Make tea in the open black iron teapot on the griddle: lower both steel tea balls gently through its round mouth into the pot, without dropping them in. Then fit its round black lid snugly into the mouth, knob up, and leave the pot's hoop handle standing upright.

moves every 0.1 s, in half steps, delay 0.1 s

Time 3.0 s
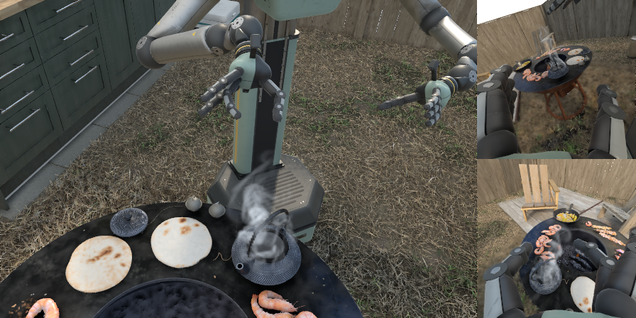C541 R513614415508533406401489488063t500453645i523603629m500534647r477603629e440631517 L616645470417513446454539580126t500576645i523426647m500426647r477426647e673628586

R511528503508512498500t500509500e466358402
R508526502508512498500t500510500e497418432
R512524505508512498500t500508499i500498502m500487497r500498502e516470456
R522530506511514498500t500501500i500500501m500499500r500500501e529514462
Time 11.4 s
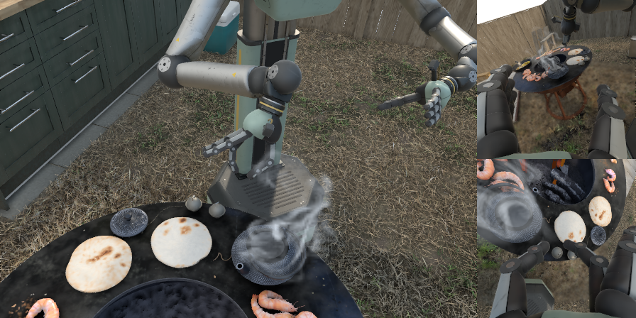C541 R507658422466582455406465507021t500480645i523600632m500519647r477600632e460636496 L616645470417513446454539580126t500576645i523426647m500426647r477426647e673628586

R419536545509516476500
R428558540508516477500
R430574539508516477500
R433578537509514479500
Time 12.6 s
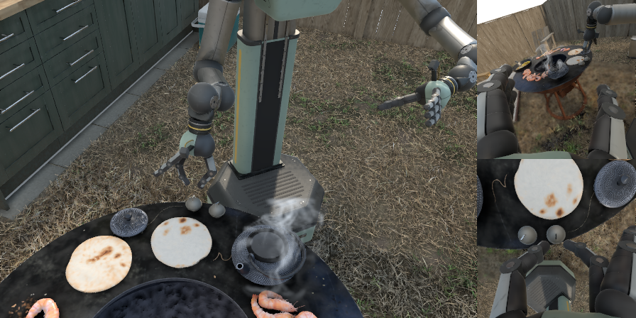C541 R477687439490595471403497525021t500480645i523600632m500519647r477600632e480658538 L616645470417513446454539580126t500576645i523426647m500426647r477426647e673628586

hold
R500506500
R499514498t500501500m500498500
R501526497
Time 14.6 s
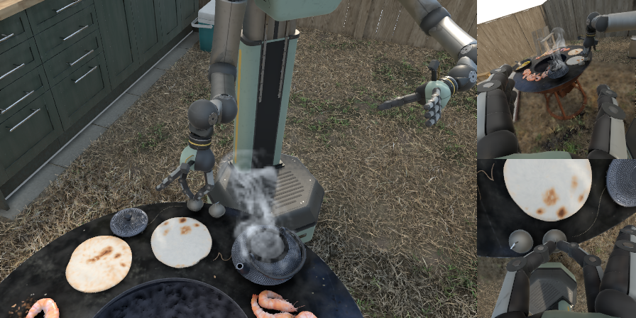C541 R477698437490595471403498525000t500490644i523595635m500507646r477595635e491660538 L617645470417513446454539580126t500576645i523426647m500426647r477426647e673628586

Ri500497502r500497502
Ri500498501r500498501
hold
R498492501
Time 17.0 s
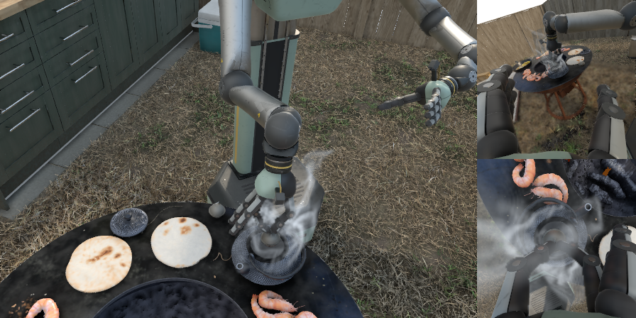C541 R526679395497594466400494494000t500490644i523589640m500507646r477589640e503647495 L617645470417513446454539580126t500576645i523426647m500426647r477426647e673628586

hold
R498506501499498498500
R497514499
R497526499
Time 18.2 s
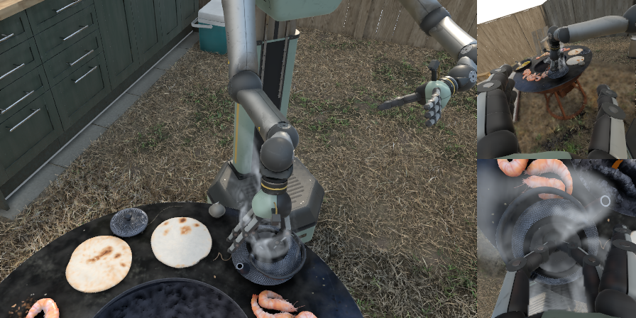C541 R525694394497594466400495493000t500490644i523589640m500507646r477589640e509649500 L617645470417513446454539580126t500576645i523426647m500426647r477426647e673628586

R496512498
R499508498
R500506500
R498502501
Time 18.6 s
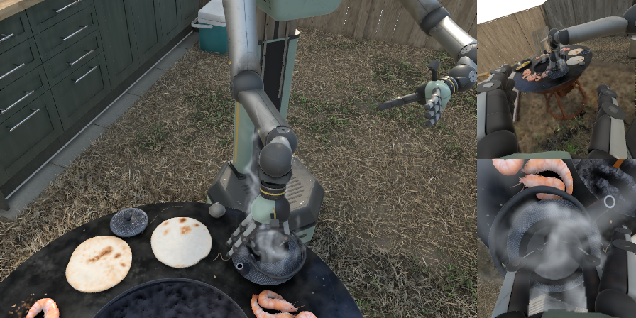C541 R525697393497594465400495493000t500490644i523589640m500507646r477589640e510649499 L617645470417513446454539580126t500576645i523426647m500426647r477426647e673628586

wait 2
R498498501t500506498i500499500m500490496r500499500
R498496501t500502499i500499500m500497498r500499500
Rt500499500i500501500m500501500r500501500
R499494503
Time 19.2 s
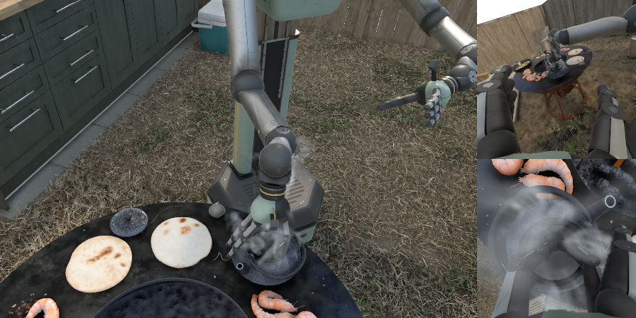C541 R525697393497594465400495493000t500490644i523587641m500507646r477587641e511649499 L617645470417513446454539580126t500576645i523426647m500426647r477426647e673628586

R500488504t500499500i500501500m500501500r500501500
R500482507m500499500
R496468514500502500500t500498500m500501500
R490458522498504501500
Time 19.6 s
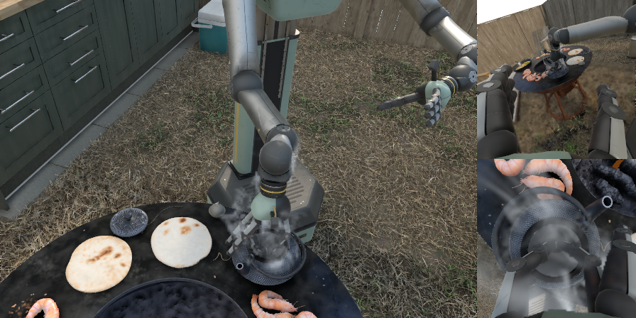C541 R525695393497594465400495493003t500489644i523589640m500509646r477589640e510649500 L617645470417513446454539580126t500576645i523426647m500426647r477426647e673628586

R479460535495512503500t500496500i500501500m500505500r500501500
R470468548492520502500t500499500i500505496m500502500r500505496
R460482558489526502500t500495500m500506500
R453490562488530503500t500497500i500511492m500502500r500511492
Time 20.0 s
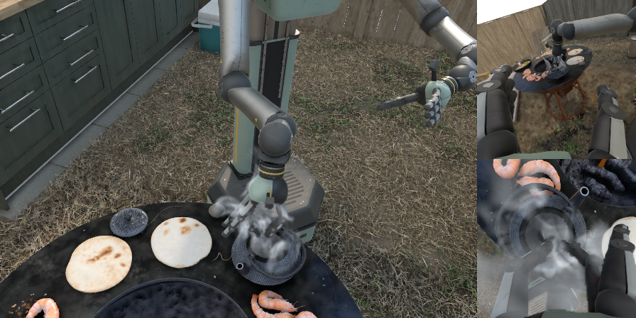C541 R521687400493592462400493502008t500486644i523589640m500511646r477589640e500651503 L617645470417513446454539580126t500576645i523426647m500426647r477426647e673628586

R449494567488534503500t500494500i500511491m500506500r500511491
R449494564488532503500i500509493r500509493
R449494564488532503500t500497500
R451492563488534503500i500504496r500504496
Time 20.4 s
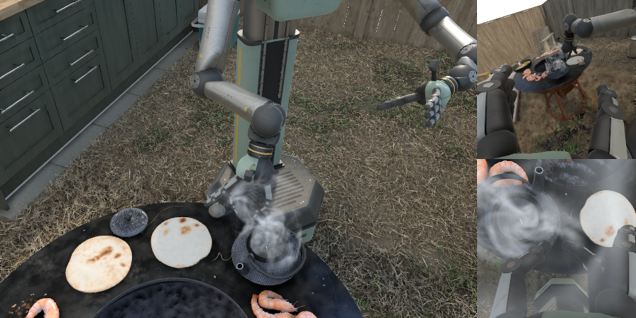C541 R511686414482588457404493526017t500481645i523595635m500516646r477595635e478651509 L617645470417513446454539580126t500576645i523426647m500426647r477426647e673628586

R451494563488534503500e388428470
R452496560488532503500i500504497r500504497
R458502555490526503500i500504497r500504497
R466508541492520502500
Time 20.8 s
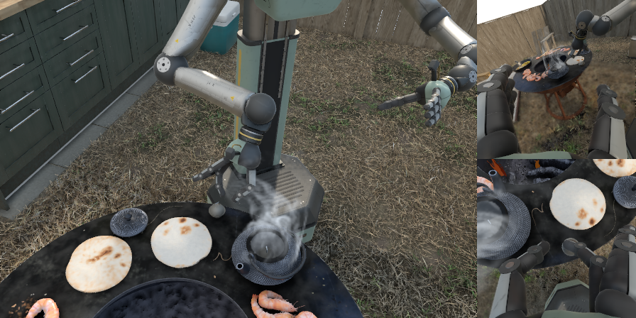C541 R500685428469583454413495550020t500480645i523596635m500518646r477596635e453636504 L616645470417513446454539580126t500576645i523426647m500426647r477426647e673628586

R482512524496514500500i500504497r500504497
R493512511i500504496r500504496
R498508504
R499502503i500504497r500504497
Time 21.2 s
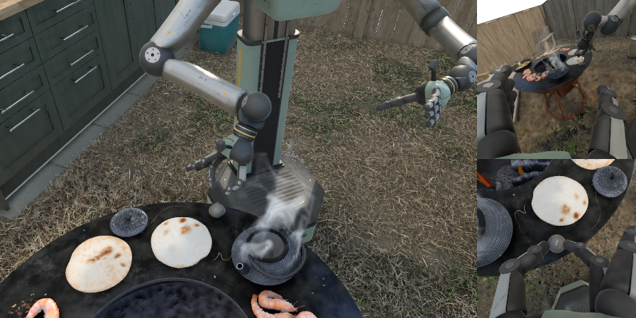C541 R495688434463581455419496559020t500480645i523600632m500518646r477600632e447630502 L616645470417513446454539580126t500576645i523426647m500426647r477426647e673628586

hold
hold
R499506498i500501499r500501499
R498516497498500501500t500501500m500499500
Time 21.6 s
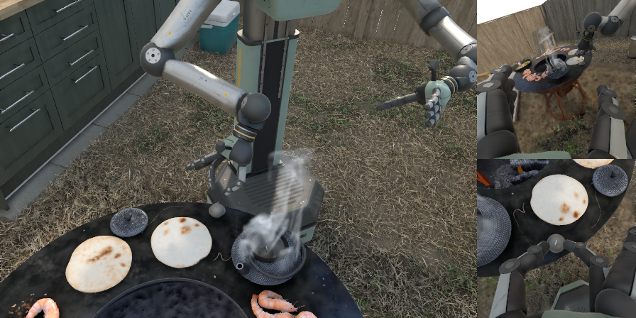C541 R495688434463581455419496559020t500480645i523603629m500518646r477603629e448631502 L616645470417513446454539580126t500576645i523426647m500426647r477426647e673628586

R498528497t500502500i500499501m500496499r500499501
R497536495t500501500i500500499m500499500r500500499
R496536498500502500500i500500499m500498500r500500499
R497528499t500504499i500498502m500494498r500498502
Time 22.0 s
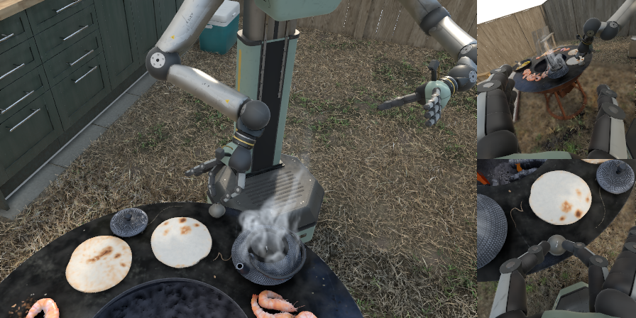C541 R494694433463581455419496559017t500481644i523602630m500516646r477602630e451636506 L616645470417513446454539580126t500576645i523426647m500426647r477426647e673628586

R498518501t500502500i500501500m500498500r500501500
R498510501498500501500t500504501m500496501
Rt500503501
Rt500504501m500496501
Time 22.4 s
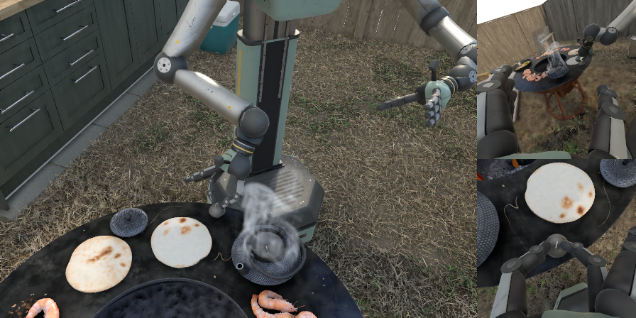C541 R494699433462581455420496559012t500483644i523603629m500513646r477603629e455640510 L616645470417513446454539580126t500576645i523426647m500426647r477426647e673628586

Rt500505500m500494500
Rt500505500m500494500
Rt500506500m500494500
Rt500503500m500498500
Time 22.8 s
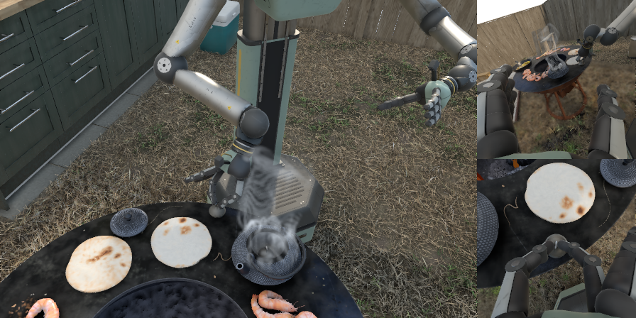C541 R494699433462581455420496559003t500488645i523603629m500508647r477603629e454640510 L616645470417513446454539580126t500576645i523426647m500426647r477426647e673628586

Rt500501499m500497498
Rt500500499m500499499
R501498502t500499500m500500499
R501496502t500498500m500501500
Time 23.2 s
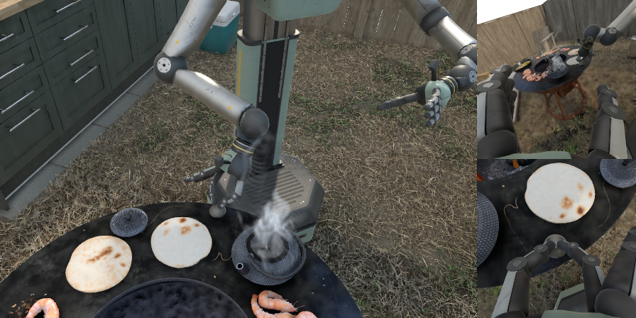C541 R494699433462581454420496559001t500489645i523603629m500508647r477603629e454640510 L616645470417513446454539580126t500576645i523426647m500426647r477426647e673628586

R499494503t500498500m500502500
R500488504t500498500
R502480503t500496500m500504500
R505464504t500493500m500507500
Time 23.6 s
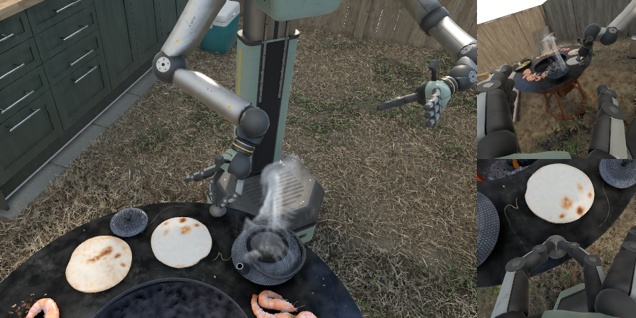C541 R494698433462581454420496559005t500487645i523603629m500510647r477603629e453639508 L616645470417513446454539580126t500576645i523426647m500426647r477426647e673628586

R505454509t500492500m500508500
R504458507t500495499m500506499
R503472505
R500486504
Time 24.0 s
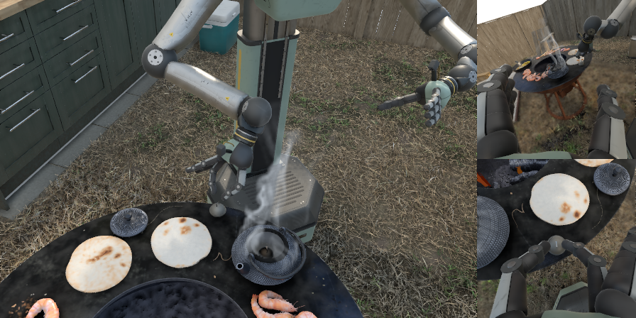C541 R495690434462580454420496559018t500481645i523603629m500517647r477603629e448630501 L616645470417513446454539580126t500576645i523426647m500426647r477426647e673628586

R499494503
hold
R501498502
hold
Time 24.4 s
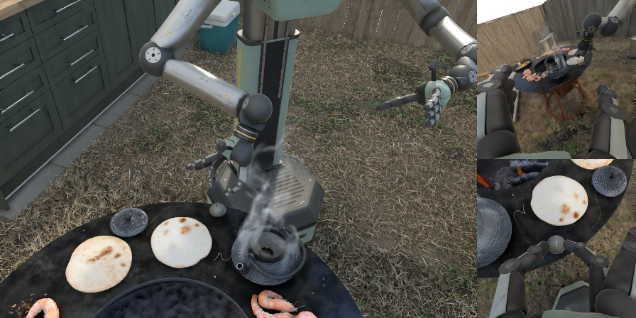C541 R495688434462581455420496559020t500480644i523603629m500518646r477603629e448629500 L616645470417513446454539580126t500576645i523426647m500426647r477426647e673628586

R501500502
R498506501
R497516499t500501500m500499500
R497530499500498500500m500497499
R496538498t500504499i500498502m500492498r500498502
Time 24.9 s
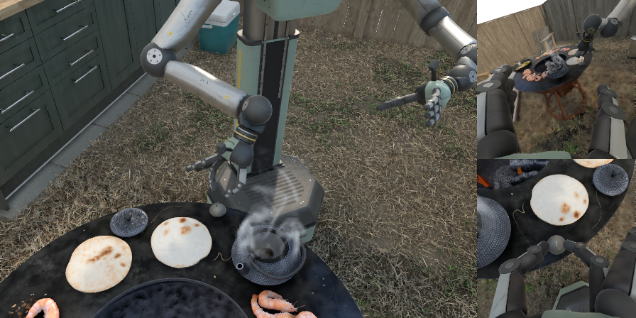C541 R495690434462581455420496559020t500480644i523603629m500518646r477603629e449631501 L616645470417513446454539580126t500576645i523426647m500426647r477426647e673628586

R497536499t500502500i500500499m500498500r500500499
R497528499t500501500m500499500
R498518501t500504499i500499500m500496499r500499500
R499512503500500500500t500501501i500502498m500499501r500502498
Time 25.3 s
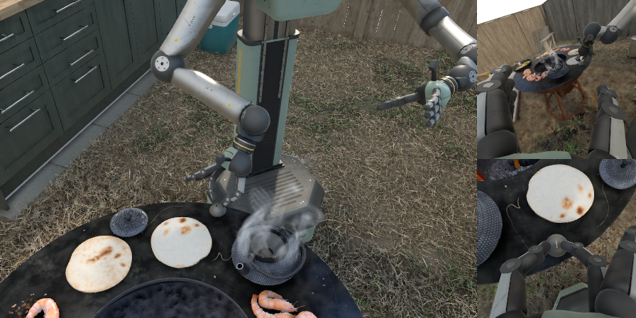C541 R495698433463581454419496559014t500482644i523600631m500514646r477600631e454639508 L616645470417513446454539580126t500576645i523426647m500426647r477426647e673628586

Rt500503501m500497501
Rt500503501m500498501
Rt500504500m500496500
Rt500505500i500504496m500495500r500504496
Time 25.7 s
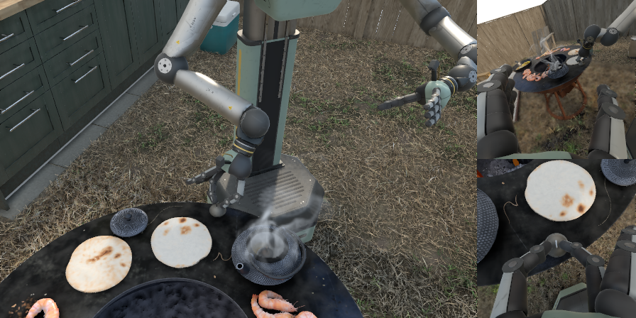C541 R495699433463581455419496559008t500485645i523599633m500511646r477599633e455641510 L616645470417513446454539580126t500576645i523426647m500426647r477426647e673628586

Rt500505500
Rt500505500m500495500
Rt500501499m500498499
Rt500504498i500503497m500493497r500503497
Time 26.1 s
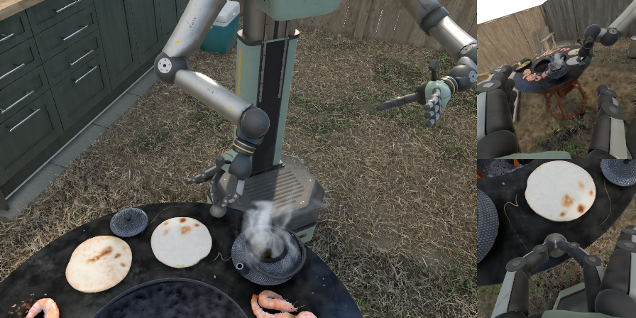C541 R495699433463581455419496559002t500489645i523598633m500509647r477598633e455640510 L616645470417513446454539580126t500576645i523426647m500426647r477426647e673628586

Rt500507496i500500499m500487493r500500499
Rt500509496i500497503m500485493r500497503
Ri500495504r500495504
Ri500495503r500495503
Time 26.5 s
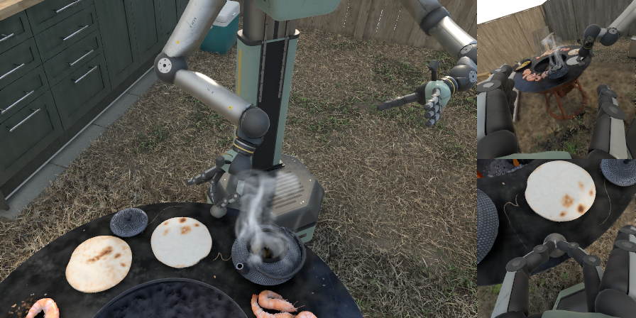C541 R495699433463581455419496559001t500489644i523595635m500507646r477595635e455640510 L616645470417513446454539580126t500576645i523426647m500426647r477426647e673628586

Ri500496503r500496503
R498498501i500497502r500497502
R500490500i500495503r500495503
R500480500i500497502r500497502
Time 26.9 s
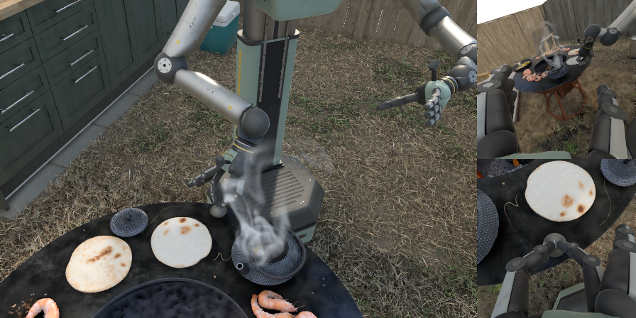C541 R495699433463581455419496559000t500489645i523591639m500507646r477591639e455640510 L616645470417513446454539580126t500576645i523426647m500426647r477426647e673628586

R506464494502496499500i500497502r500497502e486484487
R514452487503492498500i500497502r500497502
R524448474508484498500i500498501r500498501
R534450459510476497500
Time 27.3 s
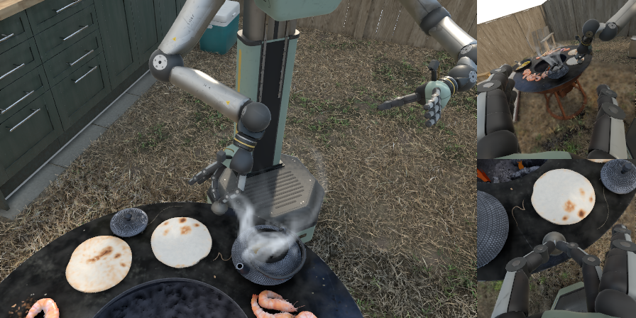C541 R497691431465582455417495555000t500489645i523586642m500506646r477586642e453638506 L616645470417513446454539580126t500576645i523426647m500426647r477426647e673628586

R544456452512472497500
R547460445512470497500i500499501r500499501
R549462441512468497500
R551466440512468497500
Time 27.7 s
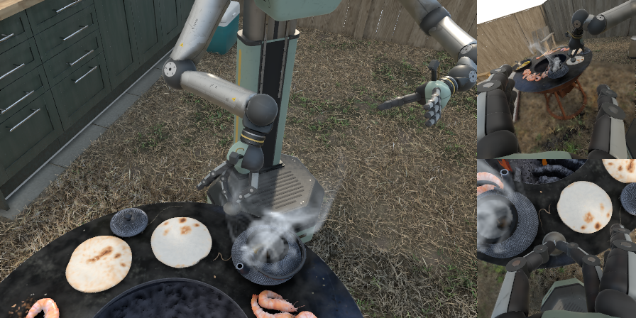C541 R506682419477587456407493535000t500489645i523586642m500506646r477586642e469646506 L616645470417513446454539580126t500576645i523426647m500426647r477426647e673628586

R552470442511468496500i500503498r500503498
R553474439511468496500
R551480440512470497500
R549484441512470497500
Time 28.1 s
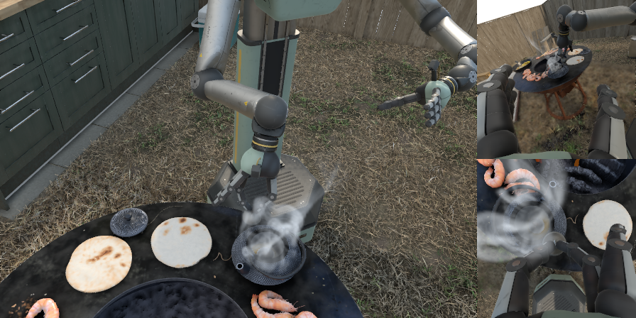C541 R517677407488591460401493514000t500489645i523586642m500506646r477586642e484649502 L616645470417513446454539580126t500576645i523426647m500426647r477426647e673628586

R539498456510476497500
R530510468505482497500
R516514484502490499500
R504514495
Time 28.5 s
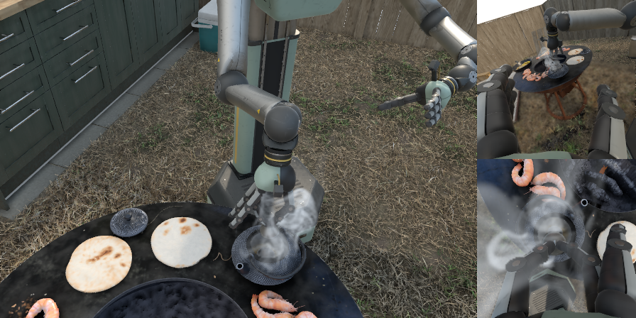C541 R526677397496594466400494495000t500489645i523586642m500506646r477586642e501647495 L617645470417513446454539580126t500576645i523426647m500426647r477426647e673628586

hold
hold
R498498501
hold
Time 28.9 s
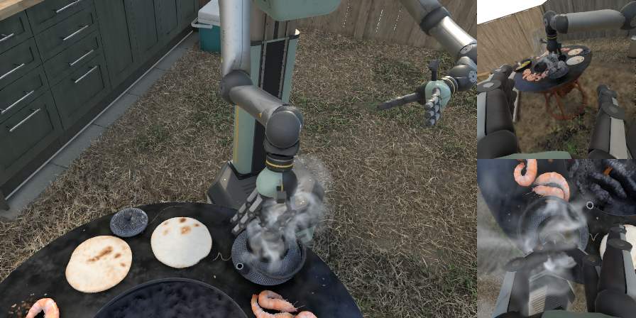C541 R527679396497594466400494494000t500489645i523586642m500506646r477586642e503647495 L617645470417513446454539580126t500576645i523426647m500426647r477426647e673628586

R499500503
R499506503
R499514503
R498528501500498500500
R498538501
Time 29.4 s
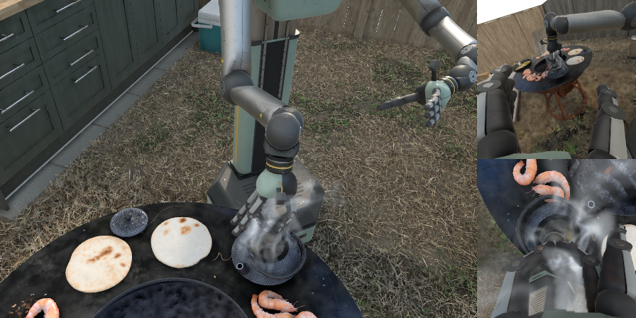C541 R527680396497594466400494494000t500489645i523586642m500506646r477586642e503647496 L617645470417513446454539580126t500576645i523426647m500426647r477426647e673628586

R498544501
R497540499
R496536498
R494530497
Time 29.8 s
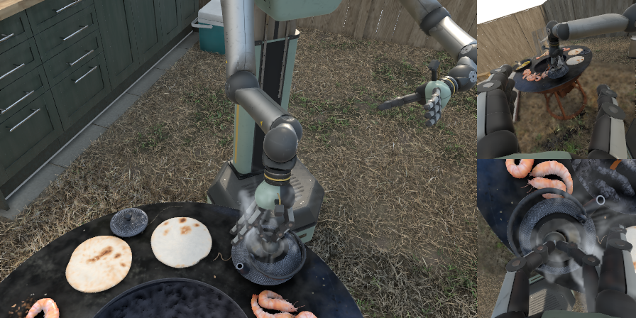C541 R527690395497594466400494493000t500489645i523586642m500506646r477586642e508649499 L617645470417513446454539580126t500576645i523426647m500426647r477426647e673628586

R495524496
R494518494
R496514493
R495514496
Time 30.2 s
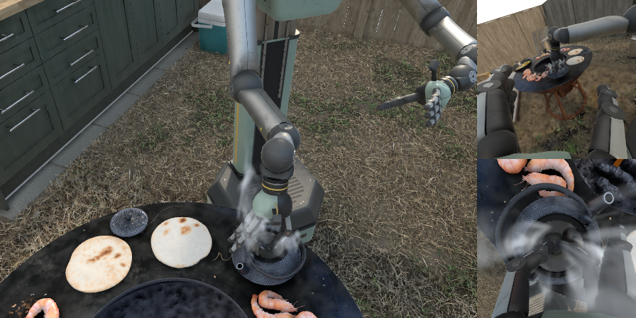C541 R526695394497594466400494493000t500489645i523586642m500506646r477586642e510649500 L617645470417513446454539580126t500576645i523426647m500426647r477426647e673628586

R496508498
R495506499
R495504499
hold
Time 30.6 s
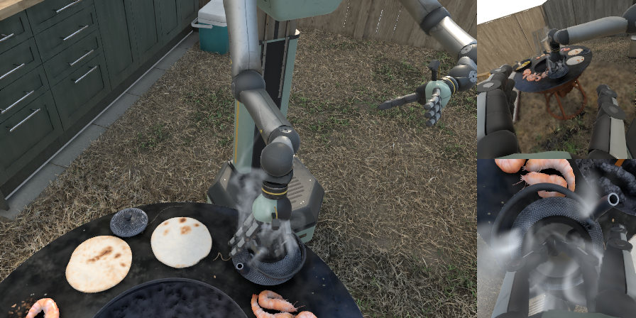C541 R526697393497594466400495493000t500489645i523587642m500506646r477587642e511648499 L617645470417513446454539580126t500576645i523426647m500426647r477426647e673628586

hold
Rt500508497i500504497m500490495r500504497
R494502501t500504498i500508494m500496497r500508494
Rt500499500i500514489m500504500r500514489
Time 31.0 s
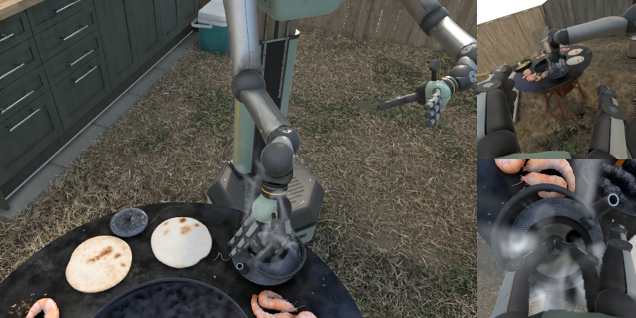C541 R526697393497594466400495493000t500488645i523587642m500506646r477587642e511648499 L617645470417513446454539580126t500576645i523426647m500426647r477426647e673628586

R494498501t500498500i500513490m500507501r500513490
R495492503t500497500m500507501
R499482505
R495468512498502501500i500504496r500504497
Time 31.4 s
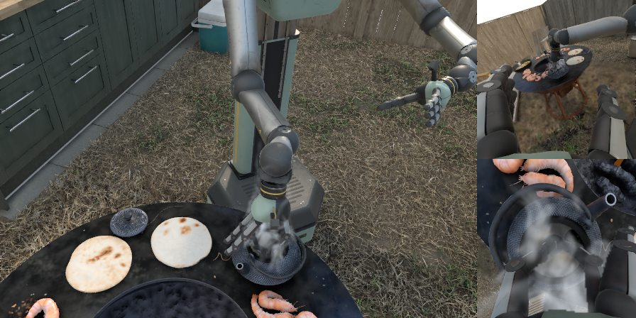C541 R525697393497594466400495493006t500487645i523595635m500511646r477595635e511649499 L616645470417513446454539580126t500576645i523426647m500426647r477426647e673628586

R485456518t500498500i500503497
R464462526494504501500t500496500m500504500r500504497
R443474529490508503500t500498500m500502500r500504496
R422486534488512503500t500495500i500505496m500505500r500504496
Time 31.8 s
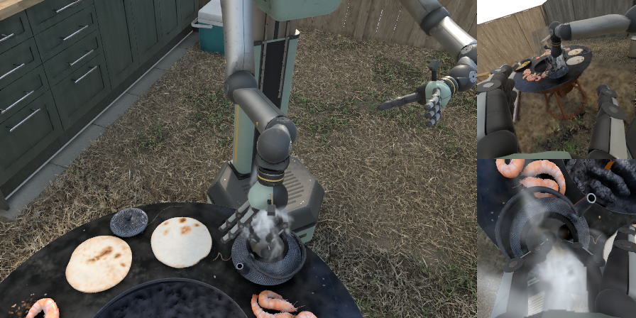C541 R521689397496593464400493495012t500485645i523595636m500514647r477599633e505650502 L617645470417513446454539580126t500576645i523426647m500426647r477426647e673628586

R410494536486514504500t500498500m500501500
R404500537484516505500t500495500m500504500r500502498
R402500539484516505500t500498500i500504497m500501500
R407498538484514505500t500495500i500504496m500505500
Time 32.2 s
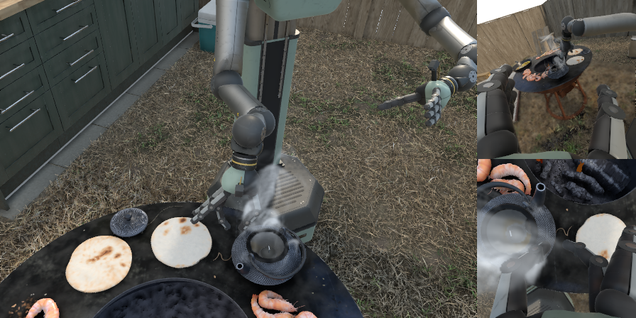C541 R500687405488588454401491508020t500481645i523599632m500518647r477598633e494657517 L616645470417513446454539580126t500576645i523426647m500426647r477426647e673628586

R406498536484514505500t500493500i500503497m500507500r500505495
R402500539484514505500t500493500m500507500e510514566
R404500537484516505500e522510561
R407500538484516505500e532506555
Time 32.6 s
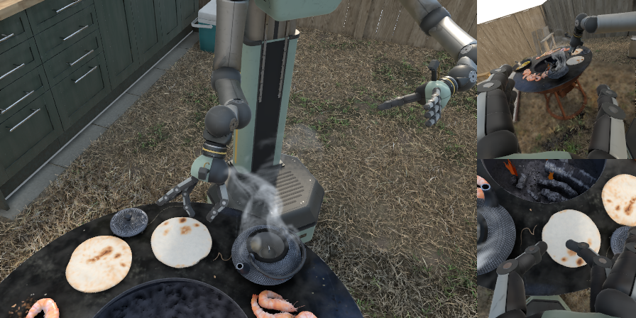C541 R481687412481582446402490518031t500475645i523602630m500523647r477598634e495659528 L617645470417513446454539580126t500576645i523426647m500426647r477426647e673628586

R407500538484514505500e539504547
R404500537481514504500e539502540
R402500539481516504500e534500531
R404500537484516505500
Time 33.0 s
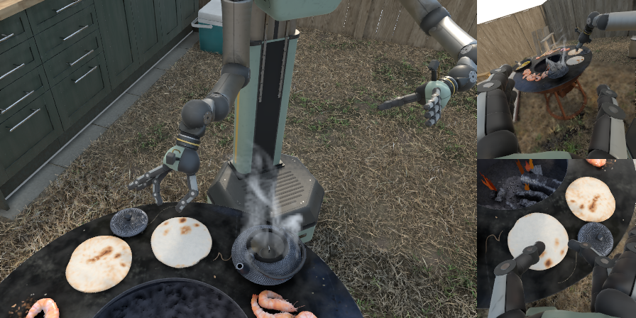C541 R461687420473574439405490530035t500473645i523602629m500526647r477598633e503660539 L617645470417513446454539580126t500576645i523426647m500426647r477426647e673628586

R409502534484514505500
R425510525486512504500
R443516517490508503500
R465518507494504501500
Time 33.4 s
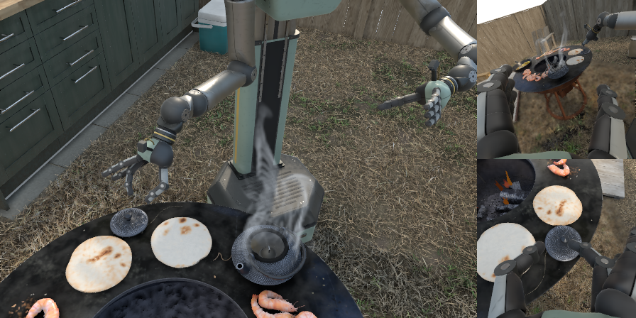C541 R440688427464566434409491541035t500473645i523602629m500526647r477598633e507660542 L616645470417513446454539580126t500576645i523426647m500426647r477426647e673628586

R482516501
R495508499500502500500
hold
hold
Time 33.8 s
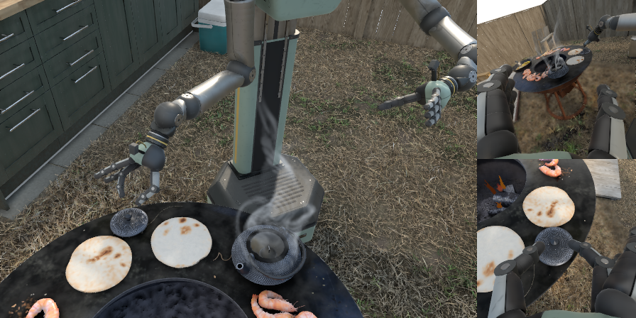C541 R437691427462564433410492543035t500473645i523602629m500526647r477598633e507660542 L616645470417513446454539580126t500576645i523426647m500426647r477426647e673628586

hold
R498508497
R496518489t500501500m500498500
R494530482t500503500m500495499r500504496
